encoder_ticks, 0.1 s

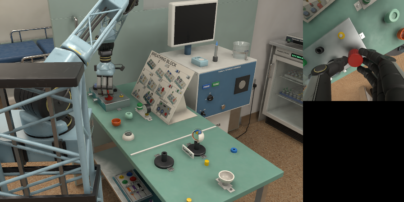R joints 38 55 42 96 -46 51 -148, 742 -116 95, -6 0 -100, -99 14 5, 37, tips 0 -26 174, 30 23 176, 0 34 178, -30 23 176. Torso joints 617. Base. Camera -779 -287 790, 89 -4 -45, -5 -100 0
2478,2673,2522,3140,1530,2629,365,37,0,-26,174,30,23,176,0,34,178,-30,23,176,617,0,0,2048

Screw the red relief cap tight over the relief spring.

2466,2659,2489,3140,1582,2605,521,22,0,-12,170,30,19,175,0,19,175,-30,20,176,618,0,0,2048
